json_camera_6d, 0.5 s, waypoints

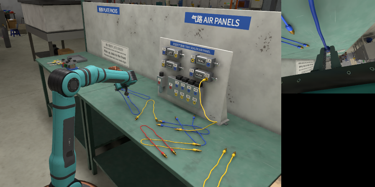R -177 -33 1670, -47 33 82, -79 24 -56, 12. Base. Camera 1597, 0 -91 -41
{"arm": {"position": [-0.177, -0.033, 1.670], "rotation": [0.380, 0.913, -0.148, -0.794, 0.240, -0.559], "gripper": 0.012}, "base": [0.000, 0.000, 0.000]}

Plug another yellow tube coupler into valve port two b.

{"arm": {"position": [-0.150, 0.017, 1.726], "rotation": [0.219, 0.949, -0.226, -0.938, 0.142, -0.316], "gripper": 0.000}, "base": [0.000, 0.000, 0.000]}
